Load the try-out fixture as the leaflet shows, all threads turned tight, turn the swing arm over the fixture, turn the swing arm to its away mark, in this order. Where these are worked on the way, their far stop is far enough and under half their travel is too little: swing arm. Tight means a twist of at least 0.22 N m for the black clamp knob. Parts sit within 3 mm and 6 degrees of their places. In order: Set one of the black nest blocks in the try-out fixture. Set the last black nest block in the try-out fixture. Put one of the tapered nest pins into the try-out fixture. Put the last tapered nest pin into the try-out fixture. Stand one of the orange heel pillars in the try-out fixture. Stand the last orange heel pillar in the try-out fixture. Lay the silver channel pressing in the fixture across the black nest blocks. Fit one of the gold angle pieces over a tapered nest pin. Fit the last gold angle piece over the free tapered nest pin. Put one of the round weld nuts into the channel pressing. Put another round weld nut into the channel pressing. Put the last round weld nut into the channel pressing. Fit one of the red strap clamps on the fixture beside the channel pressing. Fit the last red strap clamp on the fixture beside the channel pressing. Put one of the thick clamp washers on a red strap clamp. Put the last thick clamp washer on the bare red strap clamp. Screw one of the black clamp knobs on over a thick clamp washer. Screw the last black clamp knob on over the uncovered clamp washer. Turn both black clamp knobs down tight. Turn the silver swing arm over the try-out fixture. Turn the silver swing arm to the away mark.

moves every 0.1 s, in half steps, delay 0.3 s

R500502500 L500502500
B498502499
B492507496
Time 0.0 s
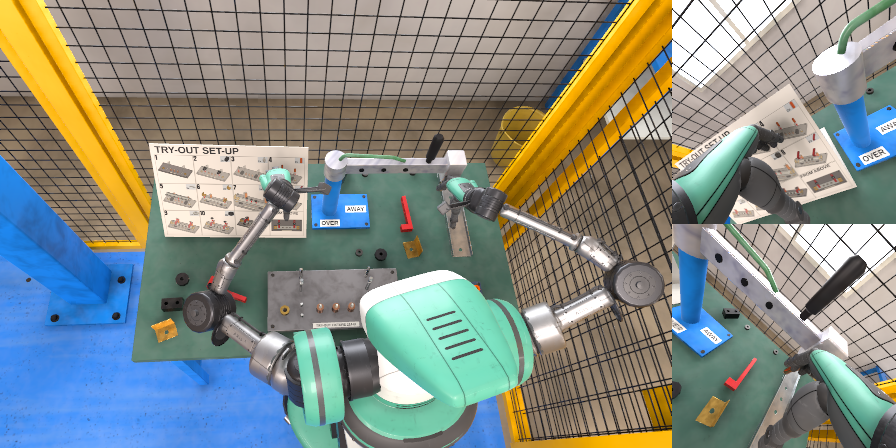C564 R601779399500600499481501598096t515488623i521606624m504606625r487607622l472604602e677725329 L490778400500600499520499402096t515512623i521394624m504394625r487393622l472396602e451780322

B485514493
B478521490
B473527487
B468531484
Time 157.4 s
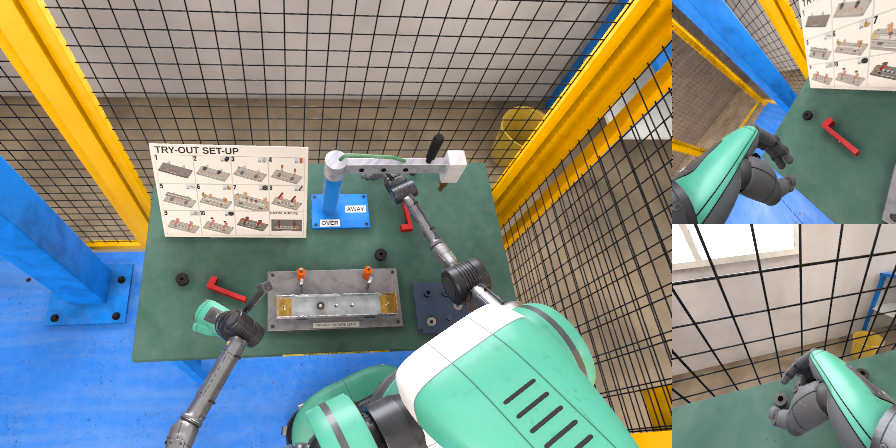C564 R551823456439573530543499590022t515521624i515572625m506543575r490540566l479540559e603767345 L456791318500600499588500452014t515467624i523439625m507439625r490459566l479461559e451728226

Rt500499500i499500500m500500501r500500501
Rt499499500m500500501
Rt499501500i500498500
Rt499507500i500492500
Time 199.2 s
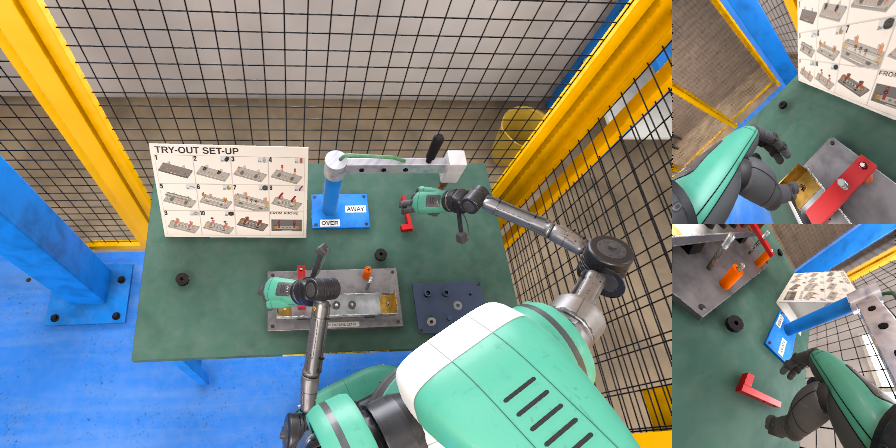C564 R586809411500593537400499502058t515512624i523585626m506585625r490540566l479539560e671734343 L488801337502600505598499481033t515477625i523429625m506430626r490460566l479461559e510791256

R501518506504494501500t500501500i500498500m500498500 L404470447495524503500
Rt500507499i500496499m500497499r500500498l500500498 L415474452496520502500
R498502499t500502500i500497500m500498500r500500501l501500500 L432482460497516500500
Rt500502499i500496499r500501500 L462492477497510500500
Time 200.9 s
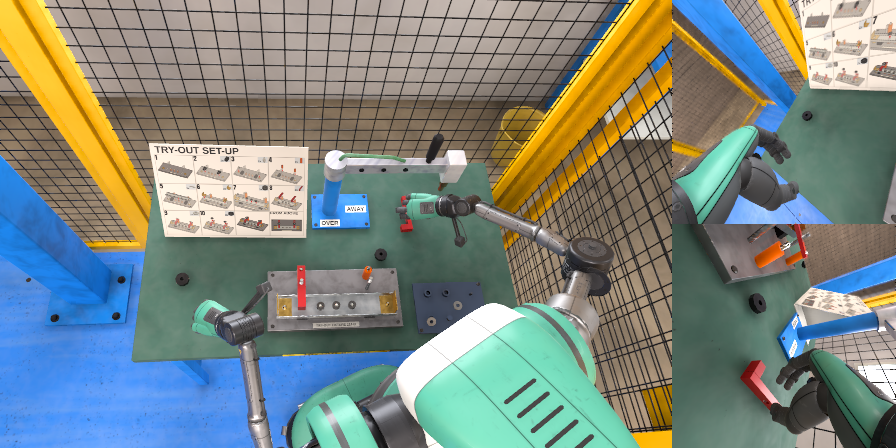C564 R584819416491587549401499484026t515526624i523567625m506567625r490540566l479539560e666742346 L455791318500600500588500452033t515477625i523429625m506429626r490460566l479461559e493787236

R502530501t500501500i500499500m500499500l501500500
R501516498t500505499i500498499m500497499l500500499
Rt500499500i501500500m501500500l501500500
Ri500501500
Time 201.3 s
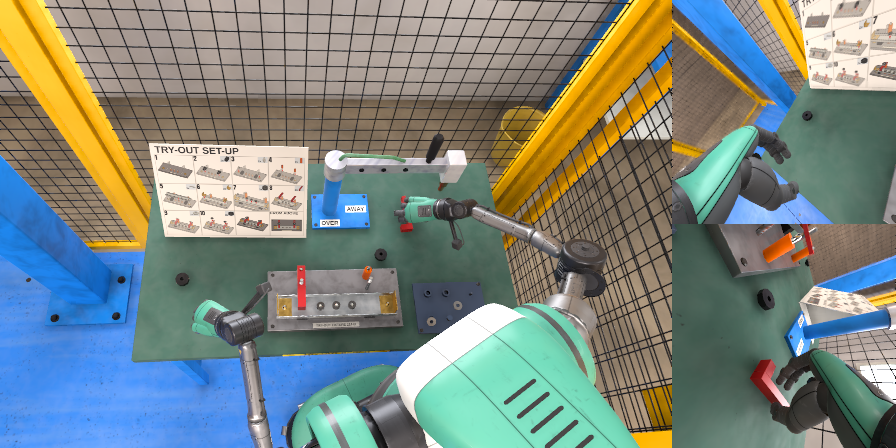C564 R583826417491587549401499484022t515528624i523566625m506566625r490540566l478539559e663746346 L455791318500600500588500452033t515477625i523429625m506429626r490460566l479461559e493787236

Rt500499501i500500501m500499501
Rt500503500i500496500m500496500
Rt500504500m500495500
Rt500504500i500495500m500495500
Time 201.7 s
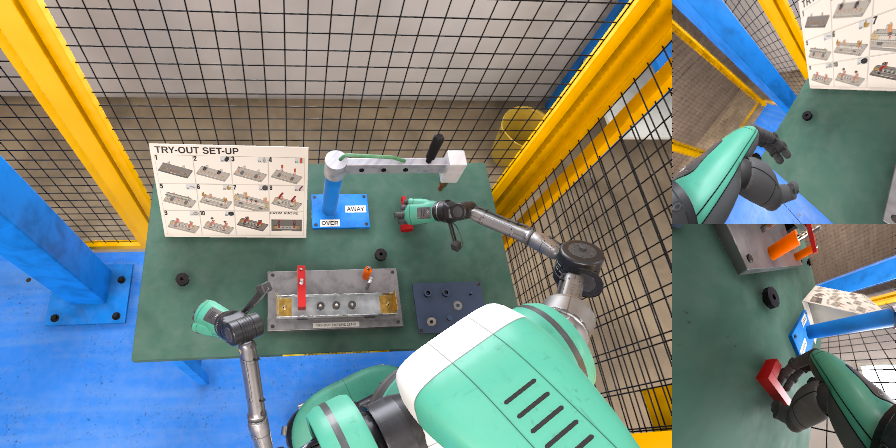C564 R584827416491587549401499484021t515529624i524565625m507565625r490540566l479539559e663746346 L455791318500600500588500452033t515477625i523429625m506429626r490460566l479461559e493787236

Rt500503500i500496500m500495500
Rt500503500i500496500m500495500
Rt500503500i500495500m500499500
Rt500499500i500495500
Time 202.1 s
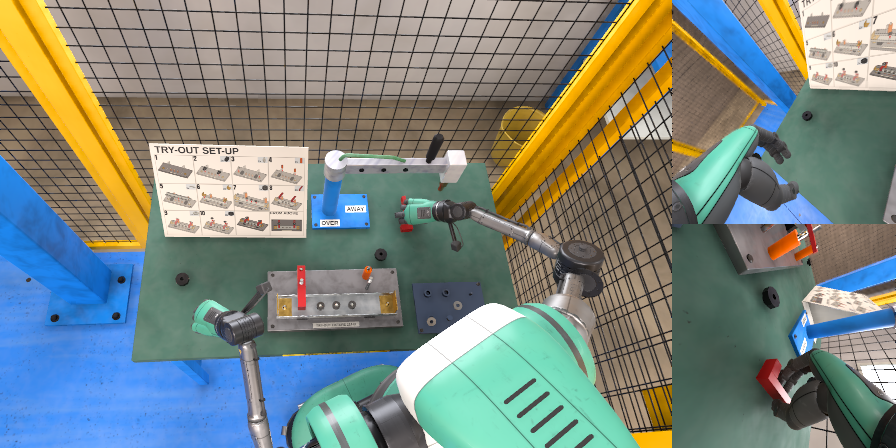C564 R584827416491587549401499484014t515532624i524561625m507560625r490540566l479539559e663746346 L455791318500600500588500452033t515477625i523429625m506429626r490460566l479461559e493787236

Rt500505499i499498499m499496498
Rt501518494i498492497m499490496r500500498l500500498
Rt503529488i497488494m499485493r500500497
Rt504531486i497485493m499485492l500500497
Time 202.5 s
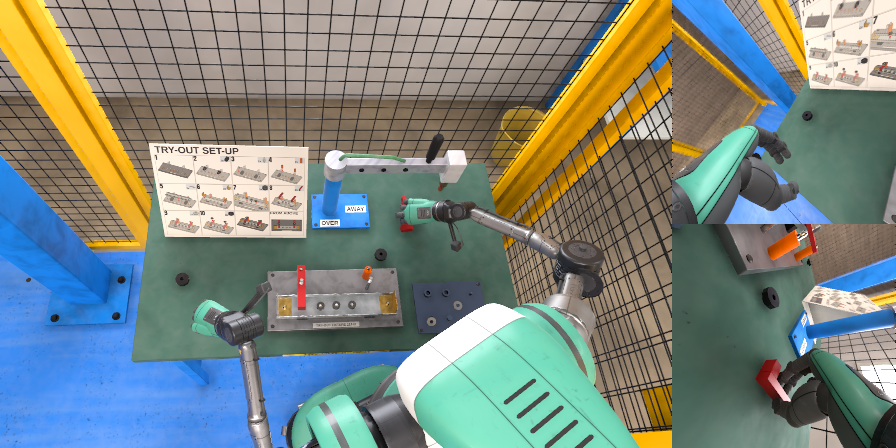C564 R583827416491587549401499484010t515533624i524558626m507558626r490540566l479539559e663746346 L455791318500600500588500452033t515477625i523429625m506429626r490460566l479461559e493787236

Rm499484492r500500497
Ri497485494r500500497l501501498
Rl501501498
Rr500500497l500501498
